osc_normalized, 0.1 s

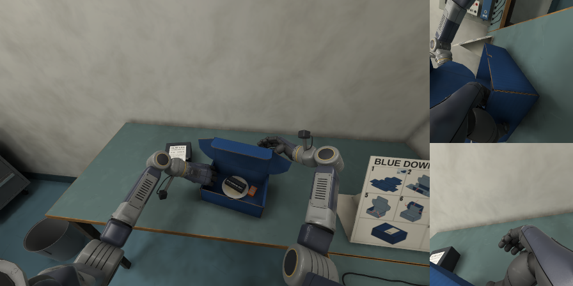R 643 -117 158, 6 84 -53, 100 -8 -1, 62, tips 15 7 125, 21 84 125, 4 85 125, -12 85 121, -27 85 109. L 563 86 39, 51 -24 -83, 25 96 -12, 4, tips 13 -35 124, 22 -54 124, 4 -55 125, -13 -55 123, -28 -57 109. Base. Camera 117 9 646, 75 8 -66, 11 -99 0

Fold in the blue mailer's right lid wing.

[0.003, 0.022, -0.002, 0.000, 0.000, 0.000, -0.11, -0.001, 0.011, 0.000, 0.000, -0.010, 0.000, 0.000, -0.010, 0.000, 0.000, -0.010, 0.000, 0.000, -0.012, 0.000, 0.000, 0.000, 0.000, 0.000, 0.000, 0.000, 1.00, 0.000, 0.000, 0.000, 0.000, 0.000, 0.000, 0.000, 0.000, 0.000, 0.000, 0.000, 0.000, 0.000, 0.000, 0.000, 0.000, 0.000, 0.000]
